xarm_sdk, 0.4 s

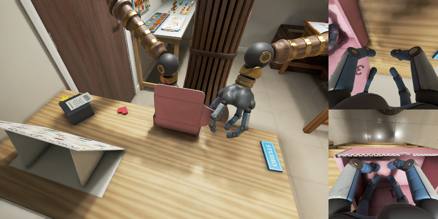R 653 -155 818, -1 11 -99, 69 72 7, 37, tips 0 -26 174, 31 0 178, 0 31 178, -25 -1 175. L 739 60 906, 41 -17 -90, -59 70 -40, 67, tips 0 43 179, 43 0 179, 0 -43 179, -43 0 179. Base. Camera 1153 -67 1396, -66 -18 -73, -26 96 0
right.set_servo_cartesian([653.1, -155.2, 818.4, 175.8, -4.7, 136.7])
right.set_gripper_position(162)
right.move_thumb(0.0, -25.5, 174.0)
right.move_index(31.3, 0.2, 178.2)
right.move_middle(-0.2, 31.4, 177.9)
right.move_ring(-25.2, -0.6, 174.5)
left.set_servo_cartesian([739.3, 60.0, 905.7, -155.7, 10.7, -134.7])
left.set_gripper_position(289)
left.move_thumb(0.0, 43.0, 179.1)
left.move_index(43.3, 0.1, 179.2)
left.move_middle(-0.3, -43.1, 179.0)
left.move_ring(-43.4, -0.3, 178.6)
base.move(0.0, 0.0, 0.0)

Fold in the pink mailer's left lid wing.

right.set_servo_cartesian([651.9, -154.4, 809.4, 175.0, -5.1, 136.8])
right.set_gripper_position(165)
right.move_thumb(0.0, -29.9, 177.4)
right.move_index(28.5, 0.2, 176.8)
right.move_middle(0.0, 28.7, 176.8)
right.move_ring(-28.2, -0.4, 176.5)
left.set_servo_cartesian([694.5, 42.2, 905.8, -155.5, 10.9, -134.6])
left.set_gripper_position(290)
left.move_thumb(0.0, 42.8, 179.1)
left.move_index(44.1, 0.3, 179.9)
left.move_middle(0.4, -43.4, 178.9)
left.move_ring(-43.5, -0.4, 178.5)
base.move(-0.1, 0.1, 0.0)
